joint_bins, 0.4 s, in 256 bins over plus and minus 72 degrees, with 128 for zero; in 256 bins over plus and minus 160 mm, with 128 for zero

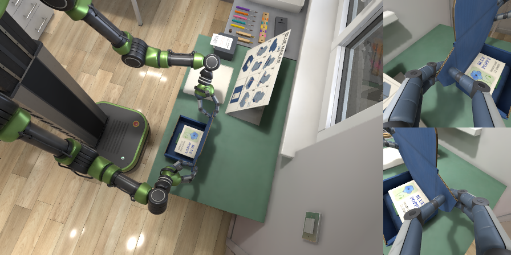R joints 11 16 84 59 -105 18, 644 -144 925, 62 56 -55, 74 -64 18, 7, tips 0 -11 146, 12 10 147, -12 16 147. L joints 9 22 75 58 -109 12, 660 123 925, 54 -64 -55, -82 -53 -19, 5, tips 0 11 146, 12 -10 147, -12 -12 147. Torso joints 644. Base. Camera 646 -285 1995, -5 28 -96, 96 29 3

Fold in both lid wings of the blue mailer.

128 127 130 128 128 128 0 128 140 123 128 124 125 128 119 126 128 127 129 129 127 129 0 128 122 125 128 131 126 128 134 126 128 128 128 128
